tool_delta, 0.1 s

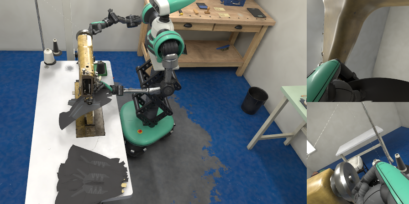R -262 991 1553, -14 39 -91, -99 -1 15, 0, tips 21 44 80, 17 47 124, 6 44 75, -10 40 66, -22 39 59. L -205 1164 1179, -65 9 -76, 37 91 -21, 0, tips 15 -38 126, 23 -51 126, 4 -53 127, -12 -47 122, -28 -49 109. Base. Camera 1367, 12 71 70, 99 -16 0

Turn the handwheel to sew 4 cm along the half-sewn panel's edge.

R504496512501500500500t500500500i500503501m500500500r500500500l500500500 L497504506500500500501t501479493i497511496m500507496r500500500l500500500 B500500500
